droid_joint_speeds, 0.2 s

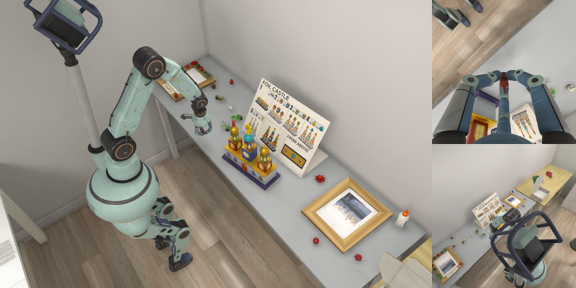R joints -2 25 122 13 24 -29, 391 37 103, 1 9 -100, 94 33 5, 9, tips 0 -13 146, 11 6 146, -11 7 146. Torso joints 272. Base. Camera -157 -1135 1474, 30 58 -75, 82 -56 -10

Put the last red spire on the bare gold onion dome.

[0.42, -0.45, 0.35, 0.02, 0.10, -0.02, 1.00, 0.000, 0.000, 0.000, 0.000, 0.000, 0.000, 0.000, 0.000, 0.000, 0.000, 0.000, 0.000, 0.00]
